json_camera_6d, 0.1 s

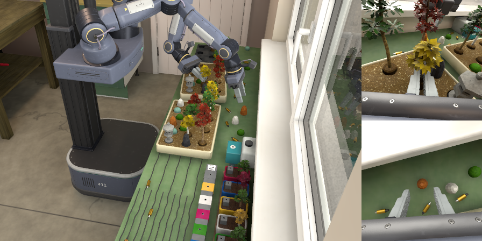R 262 -103 1524, 32 83 47, -36 56 -75, 46. L 106 -199 1657, 66 71 -24, -66 39 -64, 6. Base. Camera 917, 1 -80 -60
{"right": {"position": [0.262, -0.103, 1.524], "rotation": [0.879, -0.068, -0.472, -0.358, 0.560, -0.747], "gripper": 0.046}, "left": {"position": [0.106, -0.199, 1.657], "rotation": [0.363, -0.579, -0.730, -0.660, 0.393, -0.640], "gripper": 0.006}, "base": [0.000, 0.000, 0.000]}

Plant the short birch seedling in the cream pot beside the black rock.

{"right": {"position": [0.262, -0.103, 1.524], "rotation": [0.879, -0.068, -0.472, -0.358, 0.560, -0.747], "gripper": 0.046}, "left": {"position": [0.105, -0.190, 1.665], "rotation": [0.366, -0.577, -0.730, -0.660, 0.393, -0.641], "gripper": 0.005}, "base": [0.000, 0.000, 0.000]}
